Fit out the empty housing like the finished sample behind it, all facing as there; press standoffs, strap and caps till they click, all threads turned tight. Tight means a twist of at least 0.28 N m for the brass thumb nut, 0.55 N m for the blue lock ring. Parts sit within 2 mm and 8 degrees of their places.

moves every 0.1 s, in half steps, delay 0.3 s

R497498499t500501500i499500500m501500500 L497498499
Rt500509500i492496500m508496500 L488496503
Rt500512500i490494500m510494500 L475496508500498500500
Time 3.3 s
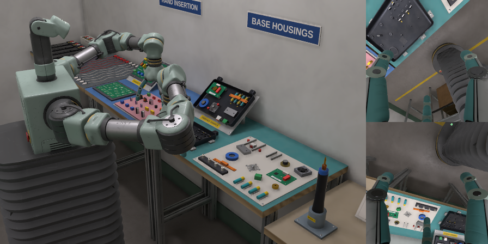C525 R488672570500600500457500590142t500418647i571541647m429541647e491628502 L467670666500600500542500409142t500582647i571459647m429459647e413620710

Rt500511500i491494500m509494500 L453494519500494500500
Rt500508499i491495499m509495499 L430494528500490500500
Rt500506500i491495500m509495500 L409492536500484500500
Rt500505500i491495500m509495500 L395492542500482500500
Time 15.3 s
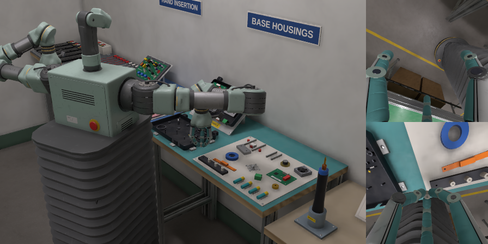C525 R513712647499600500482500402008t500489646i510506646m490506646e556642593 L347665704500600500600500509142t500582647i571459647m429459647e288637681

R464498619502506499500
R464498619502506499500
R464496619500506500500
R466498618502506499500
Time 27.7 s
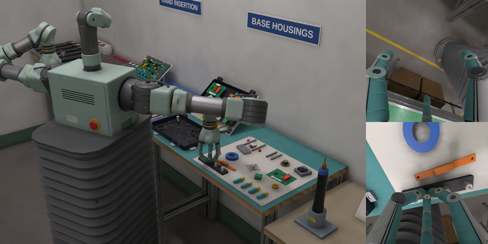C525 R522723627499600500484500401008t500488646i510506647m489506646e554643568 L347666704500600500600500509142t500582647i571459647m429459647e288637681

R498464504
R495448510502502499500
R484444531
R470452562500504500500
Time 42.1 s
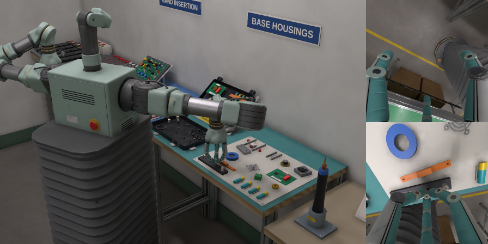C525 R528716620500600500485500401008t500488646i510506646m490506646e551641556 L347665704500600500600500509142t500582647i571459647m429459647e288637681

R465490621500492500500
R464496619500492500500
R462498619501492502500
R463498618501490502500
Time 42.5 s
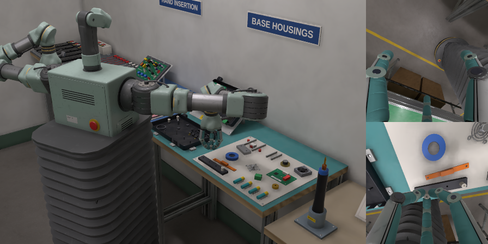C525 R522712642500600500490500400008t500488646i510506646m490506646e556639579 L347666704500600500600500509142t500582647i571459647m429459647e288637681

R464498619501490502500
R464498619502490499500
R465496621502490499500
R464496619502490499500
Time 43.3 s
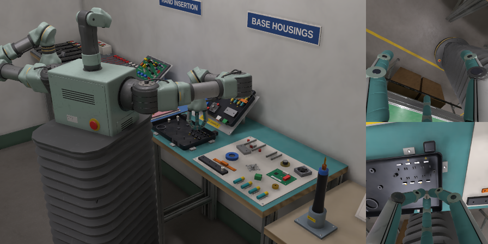C525 R509711688500600499503499400008t500488646i510506646m490506646e548640627 L347666704500600500600500509142t500582647i571459647m429459647e288637681

R467506613501492502500
R473526595501494502500
R479546571503494501500
R490550538
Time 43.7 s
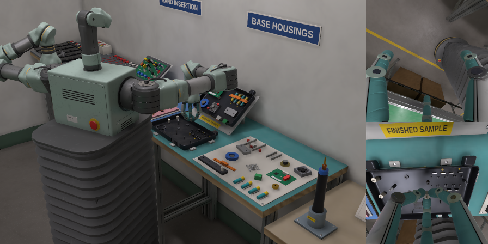C525 R503712708500600499508499400008t500488646i510506646m490506646e535641646 L347666704500600500600500509142t500582647i571459647m429459647e288637681

R497540514m509495495
R501522502502500499500
hold
R501500497
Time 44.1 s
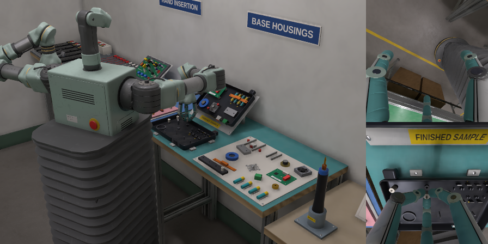C525 R500721718500600500510500401008t500488646i510506646m490506646e527646654 L347666704500600500600500509142t500582647i571459647m429459647e288637681

hold
hold
hold
hold
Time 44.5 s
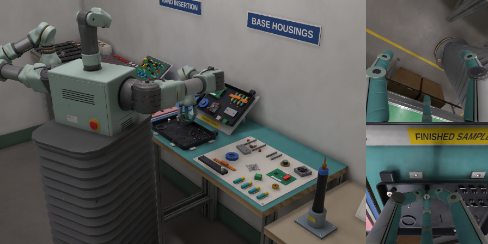C525 R500722718500600500510500401008t500488646i510506646m490506646e527647654 L347666704500600500600500509142t500582647i571459647m429459647e288637681

R502496496
hold
R501496495i491494495m509496496
hold
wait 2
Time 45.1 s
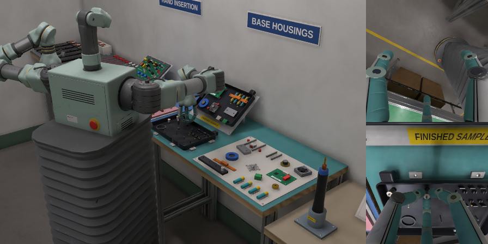C525 R500722718500600500510500401008t500488646i510506646m490506646e527647654 L347666704500600500600500509142t500582647i571459647m429459647e288637681

R502502499
R502508499
R501512497
R501510497
hold
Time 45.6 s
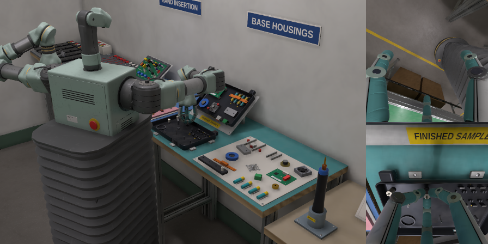C525 R500722718500600500510500401008t500488646i510506646m490506646e527648654 L347666704500600500600500509142t500582647i571459647m429459647e288637681

R501500497
hold
hold
hold
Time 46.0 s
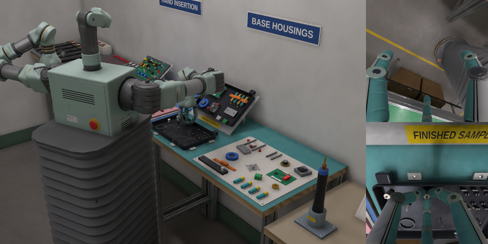C525 R500724718500600500510500401008t500488646i510506646m490506646e527649654 L347666704500600500600500509142t500582647i571459647m429459647e288637681

R501502497t500510494i487492492m512492492
R501504497t500519488i476486482m523486483
R501512497t500527481i467481470m533481471
R501520497t500527481i467481470m533481471
R500528496
R500534496
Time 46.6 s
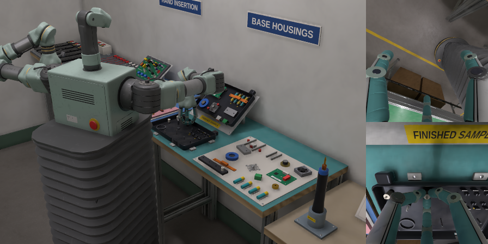C525 R500725718500600500510500401006t500489644i509506645m491506645e527649654 L347666704500600500600500509142t500582647i571459647m429459647e288637681

R500538496t500525483i467480470m533480470
R502540496
hold
R501538495
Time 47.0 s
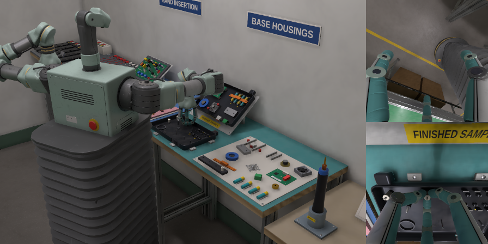C525 R500725718500600501510501401005t500490644i509506645m491506645e527650654 L347665703500600500600500509142t500582647i571459647m429459647e288637681

R501526495
R501514495
R501506495
R501498495
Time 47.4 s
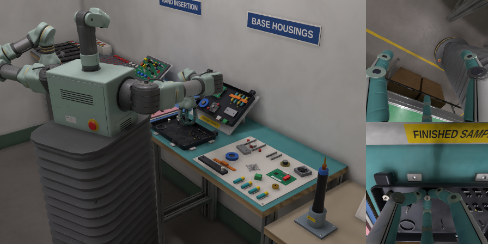C525 R500725718500600501510501401005t500490644i509506645m491506645e527650654 L347666703500600500600500509142t500582647i571459647m429459647e289637681

R500498496
R500498496
hold
hold
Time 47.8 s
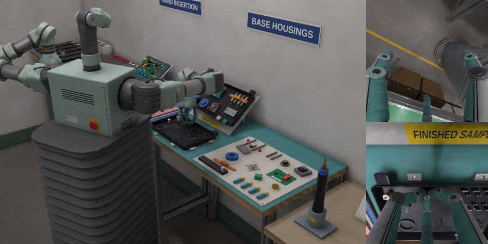C525 R500725718500600500510500401005t500489644i509506645m491506645e527649654 L347666704500600500600500509142t500582647i571459647m429459647e288637681

hold
Rt500520487i474485479m526485479
Rt500507496i490494494m510494494
Rt500499500i501500500m499500500
Rt500498500i501501500m498501500
Ri501501500
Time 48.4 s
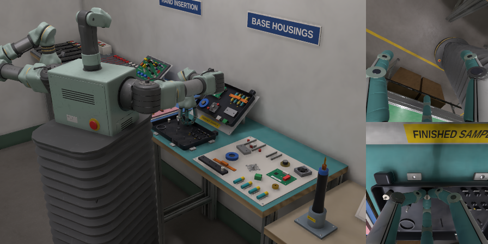C525 R500725718500600500510500401009t500487645i511506645m489506645e527649654 L347666704500600500600500509142t500582647i571459647m429459647e288637681

hold
R501498497
R501488497
R501478497m501500500
R501470497
R501468497
R501476497i501501500m499501500
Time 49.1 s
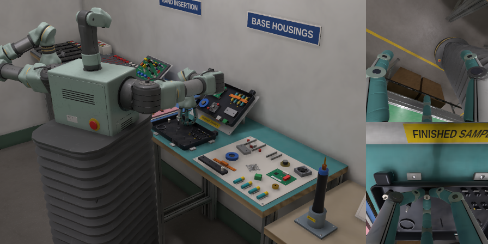C525 R500724717500600500510500401011t500486645i512507646m488507645e527648654 L347666704500600500600500509142t500582647i571459647m429459647e288637681

Rt500498501i502501501m497501501
Rt500497502i503501501m497502501
hold
Rt500498501m498501501
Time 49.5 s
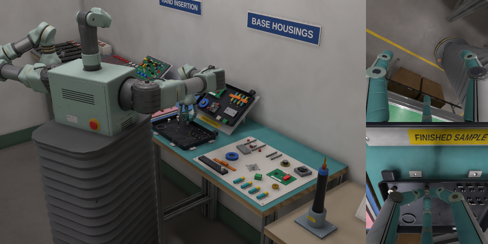C525 R500720717500600500510500401012t500486645i512507646m488507645e528646654 L347666704500600500600500509142t500582647i571459647m429459647e288637681

R501496497t500498500i502501500
R501484495m498501500
R504470488
R511462463
R520464437
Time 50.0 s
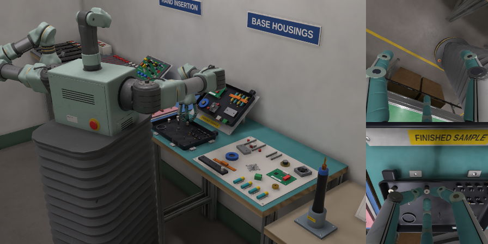C525 R500719717500600500510500401018t500483646i515508646m485509647e528645654 L347666704500600500600500509142t500582647i571459647m429459647e288637681

R532476406500502500500
R538488389
R539496379498504501500
R538498377
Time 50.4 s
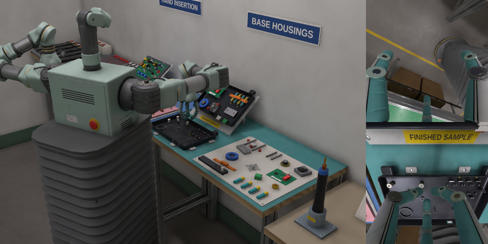C525 R504713708500600500510500401020t500482646i516509646m484509646e536641645 L347666704500600500600500509142t500582647i571459647m429459647e288637681

R538498377
R537498380500502500500
R537498380500504500500
R539498379
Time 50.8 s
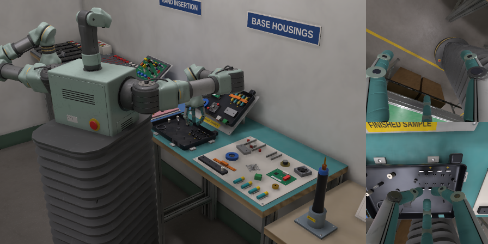C525 R510713688500600500508500400020t500482646i516509646m484509646e548640626 L347666704500600500600500509142t500582647i571459647m429459647e288637681

R539500379498504501500
R539498379
R539498379
R539498379500502500500
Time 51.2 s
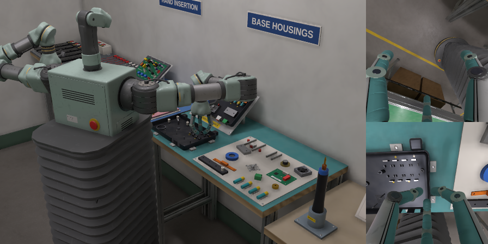C525 R517713665500600501506501400020t500482646i516509646m484509646e555640604 L347666704500600500600500509142t500582647i571459647m429459647e288637681

R537498380500504500500
R537498380
R538498381497504499500
R538500381
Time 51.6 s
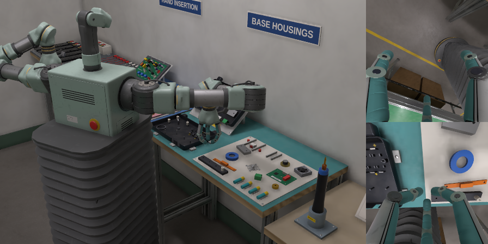C525 R524713643500600501505501400020t500482646i516509646m484509646e556639578 L347666704500600500600500509142t500582647i571459647m429459647e288637681

R533504392
R528510406500502500500
R520518437
R512522465
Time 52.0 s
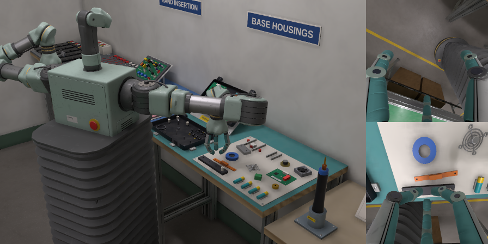C525 R532713621500600500503500400020t500482646i516509646m484509646e549639552 L347666704500600500600500509142t500582647i571459647m429459647e288637681

R505516485
hold
hold
hold
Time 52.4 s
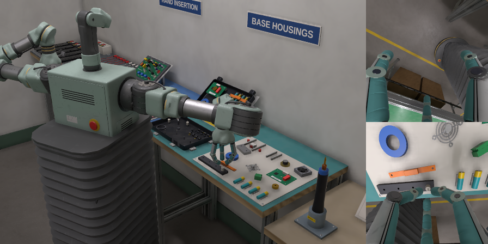C525 R535716610500600500502500400020t500482646i516509646m484509646e545639542 L347665704500600500600500509142t500582647i571459647m429459647e288637681

hold
hold
R498498501
R497498502
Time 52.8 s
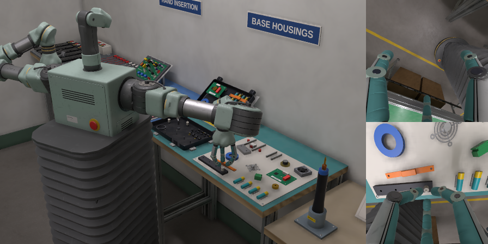C525 R535717610500600500502500400020t500482646i516509646m484509646e545639542 L347666704500600500600500509142t500582647i571459647m429459647e288637681

hold
hold
hold
R499506498
R499514498
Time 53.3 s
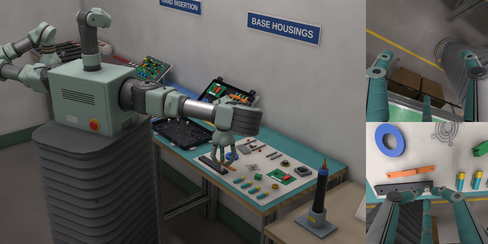C525 R535717610500600500502500400020t500482646i516509646m484509646e545639543 L347666704500600500600500509142t500582647i571459647m429459647e288637681

R499522498
R499524498
R499522498
R499518498
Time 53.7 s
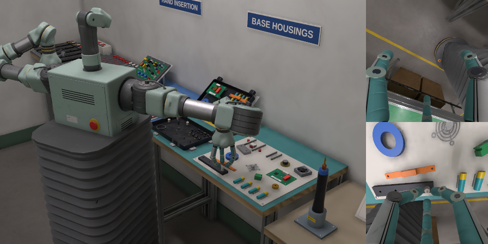C525 R535719610500600500502500400020t500482646i516509646m484509646e545640544 L347666704500600500600500509142t500582647i571459647m429459647e288637681

R499510498
hold
hold
hold
